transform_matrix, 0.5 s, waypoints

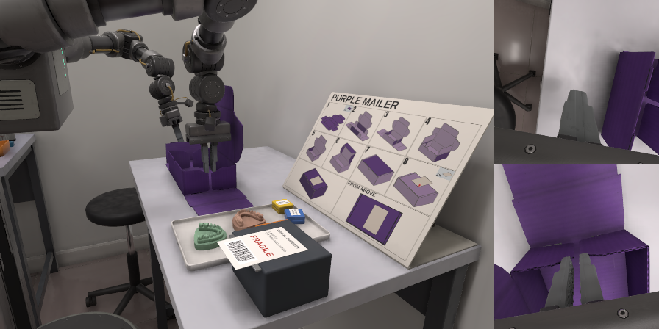R 458 -104 70, 0 0 -100, -100 0 0, 9. L 462 265 59, 23 -22 -95, -5 -98 21, 0. Base. Camera 221 -893 330, 39 87 -29, 92 -40 0
right matrix: 0.001 -1.000 0.004 0.458 -1.000 -0.001 -0.003 -0.104 0.003 -0.004 -1.000 0.070; gripper: 0.009
left matrix: 0.971 -0.052 0.235 0.462 0.001 -0.975 -0.221 0.265 0.241 0.214 -0.947 0.059; gripper: 0.000
base: 0.000 0.000 0.000

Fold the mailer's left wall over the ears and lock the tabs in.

right matrix: -0.001 -1.000 -0.001 0.459 -1.000 0.001 -0.002 -0.106 0.002 0.001 -1.000 0.061; gripper: 0.011
left matrix: 0.970 -0.053 0.236 0.465 0.000 -0.975 -0.222 0.260 0.242 0.215 -0.946 0.048
